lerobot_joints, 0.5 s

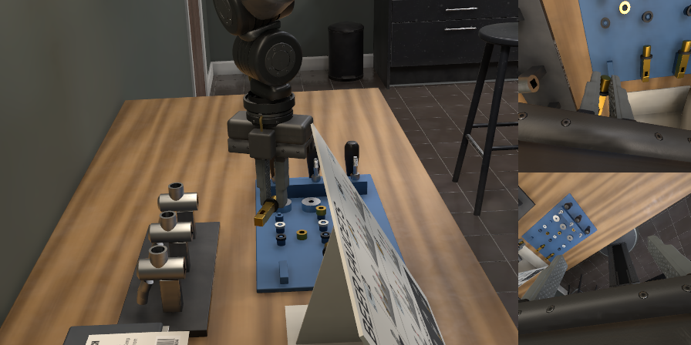R joints 150 -9 -132 96 -29 53 -157, 457 20 511, 0 0 -100, 0 -100 0, 110. L joints 86 65 -119 110 -59 -12 43, 394 451 119, 0 0 -100, -100 -2 0, 13. Torso joints 907. Camera 67 1291 552, 35 -85 -40, -93 -36 -5
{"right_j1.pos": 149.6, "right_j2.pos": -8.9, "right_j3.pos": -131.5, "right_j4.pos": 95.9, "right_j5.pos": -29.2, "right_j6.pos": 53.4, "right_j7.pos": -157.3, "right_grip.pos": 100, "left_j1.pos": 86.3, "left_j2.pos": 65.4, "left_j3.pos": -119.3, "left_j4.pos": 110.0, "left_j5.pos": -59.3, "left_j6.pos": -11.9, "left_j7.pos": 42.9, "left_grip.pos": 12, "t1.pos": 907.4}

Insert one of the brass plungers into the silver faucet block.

{"right_j1.pos": 149.6, "right_j2.pos": -9.0, "right_j3.pos": -131.5, "right_j4.pos": 95.9, "right_j5.pos": -29.2, "right_j6.pos": 53.4, "right_j7.pos": -157.3, "right_grip.pos": 100, "left_j1.pos": 94.0, "left_j2.pos": 68.6, "left_j3.pos": -118.0, "left_j4.pos": 108.3, "left_j5.pos": -66.5, "left_j6.pos": -5.9, "left_j7.pos": 17.4, "left_grip.pos": 0, "t1.pos": 907.4}
